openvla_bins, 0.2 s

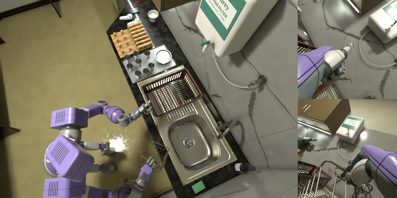R 19 373 1117, 43 -44 78, 32 -74 -60, 0, tips 16 51 120, 24 48 125, 5 39 120, -10 43 56. L 41 79 1201, 97 19 -16, -22 93 -29, 0, tips 65 -95 80, 22 -41 62, 5 -41 62, -12 -39 57. Base. Camera 2293, -2 -35 -94

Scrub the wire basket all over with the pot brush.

143 104 136 136 130 122 0 128 128 128 128 128 128 128 128 128 128 128 128 128 128 128 128 128 128 0 128 128 128 128 128 128 128 128 128 128 128 128 128 128 128
